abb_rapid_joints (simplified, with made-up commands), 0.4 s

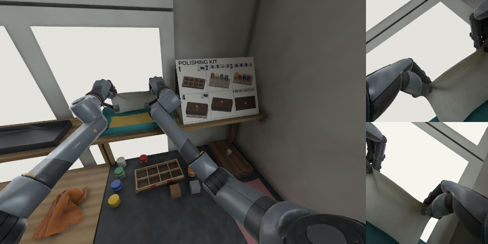R joints 47 14 -8 78 -15 -35 34, 826 -190 481, 83 0 -56, 56 0 83, 0, tips 16 38 125, 24 51 125, 6 55 126, -13 48 121. L joints 68 22 -44 55 -13 -18 71, 859 -5 484, 78 -28 -56, -53 19 -83, 0, tips 16 -39 124, 24 -52 125, 6 -52 125, -13 -47 121. Torso joints 724. Base. Head -25 32. Camera 133 -39 720, 77 -36 -53, -42 -91 0
T_ROB_R: MoveAbsJ [47.2,14.4,-8.3,78.3,-15.4,-34.5,34.1], v10, fine, tool0;
T_ROB_R: g_MoveTo 0.0;
T_ROB_R: Set_thumb [15.5,37.9,124.8];
T_ROB_R: Set_index [23.8,51.2,125.1];
T_ROB_R: Set_middle [5.6,55.1,126.1];
T_ROB_R: Set_ring [-12.6,47.6,121.1];
T_ROB_L: MoveAbsJ [68.0,21.6,-43.9,54.9,-13.4,-18.1,70.6], v10, fine, tool0;
T_ROB_L: g_MoveTo 0.0;
T_ROB_L: Set_thumb [15.6,-39.5,124.1];
T_ROB_L: Set_index [23.9,-52.4,125.5];
T_ROB_L: Set_middle [5.6,-51.8,125.1];
T_ROB_L: Set_ring [-12.6,-47.4,121.1];
Set_torso [723.8];
Set_base [0.0,0.0,0.0];
Set_head [-25.1,32.0];

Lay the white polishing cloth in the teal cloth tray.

T_ROB_R: MoveAbsJ [42.2,14.6,-9.8,87.1,-13.1,-41.5,32.3], v100, fine, tool0;
T_ROB_R: Set_thumb [20.2,69.6,111.1];
T_ROB_R: Set_index [21.9,34.6,117.6];
T_ROB_R: Set_middle [5.6,43.9,120.6];
T_ROB_R: Set_ring [-12.2,48.0,120.9];
T_ROB_L: MoveAbsJ [64.6,28.5,-48.7,68.3,-5.9,-26.0,68.6], v150, fine, tool0;
T_ROB_L: Set_thumb [20.9,-68.0,111.5];
T_ROB_L: Set_index [22.1,-33.7,117.7];
T_ROB_L: Set_middle [5.6,-42.5,120.3];
T_ROB_L: Set_ring [-13.0,-47.3,121.1];
